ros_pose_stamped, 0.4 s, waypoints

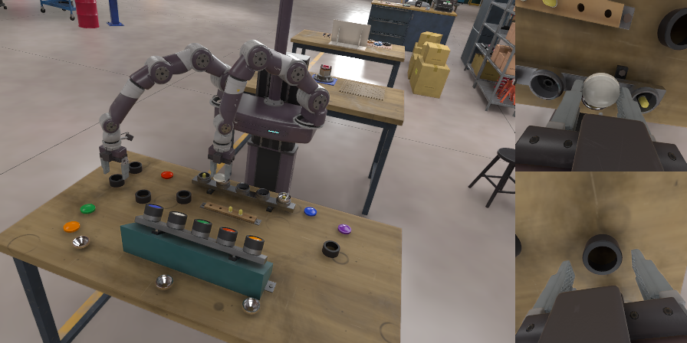R 433 -496 902, 0 1 -100, 1 -100 -1, 82. L 311 -86 950, 1 0 -100, 0 -100 0, 50. Base. Camera 1452 397 1752, -82 -24 -53, -33 94 10
right_pose: {position: {x: 0.4334, y: -0.4958, z: 0.9022}, orientation: {x: -1.000, y: -0.004, z: -0.002, w: 0.004}}
right_gripper: {position: 0.0817}
left_pose: {position: {x: 0.3112, y: -0.0864, z: 0.9502}, orientation: {x: 1.000, y: 0.000, z: 0.003, w: 0.001}}
left_gripper: {position: 0.0498}
base: {forward: 0.0000, left: 0.0000, turn_left: 0.000}

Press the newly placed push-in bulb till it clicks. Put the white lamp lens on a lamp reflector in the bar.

right_pose: {position: {x: 0.4312, y: -0.4967, z: 0.8909}, orientation: {x: -1.000, y: -0.004, z: -0.002, w: 0.004}}
left_pose: {position: {x: 0.2853, y: -0.0838, z: 0.9422}, orientation: {x: 1.000, y: 0.000, z: 0.003, w: 0.001}}
left_gripper: {position: 0.0401}
base: {forward: 0.0000, left: -0.0001, turn_left: 0.000}
